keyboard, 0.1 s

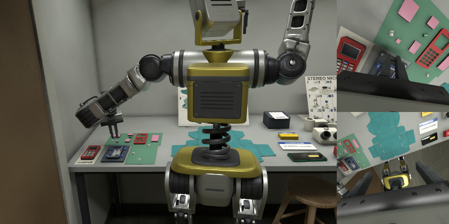R 257 35 1181, 0 100 0, 99 0 -17, 110. L -291 530 1269, 6 99 11, 96 -9 28, 12. Base. Camera 589, -1 31 95, 100 3 0

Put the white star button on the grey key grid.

L> s21 i2 e3 l1 x3
